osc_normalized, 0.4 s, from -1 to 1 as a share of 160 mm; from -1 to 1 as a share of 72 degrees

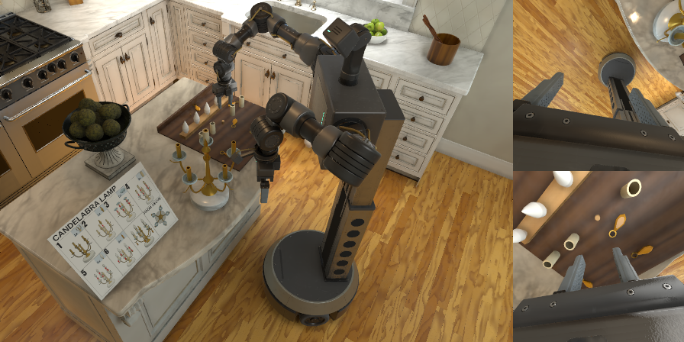R 493 -410 164, 0 0 -100, -87 -50 0, 47. L 360 361 441, 0 0 -100, 0 -100 0, 110. Base. Camera 445 1156 1341, -5 -69 -73, -100 4 4

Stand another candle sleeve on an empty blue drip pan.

[-0.146, -0.488, -0.234, 0.000, 0.000, 0.000, 0.08, 0.000, 0.000, 0.000, 0.000, 0.000, 0.000, -1.00, 0.000, 0.000, 0.000]
